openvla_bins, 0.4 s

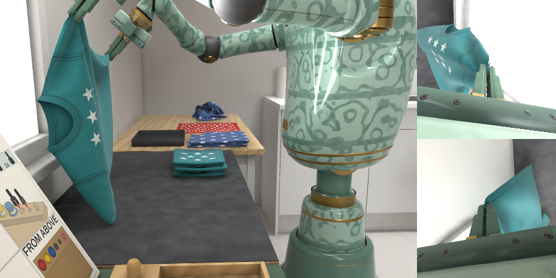R -287 -244 1129, -66 74 11, 75 64 17, 3. L -276 -262 808, -66 75 11, -75 -65 -8, 4. Base. Camera 1180, -1 -98 -20

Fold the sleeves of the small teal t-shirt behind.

128 128 128 128 128 128 1 128 128 128 128 128 128 2 128 128 128
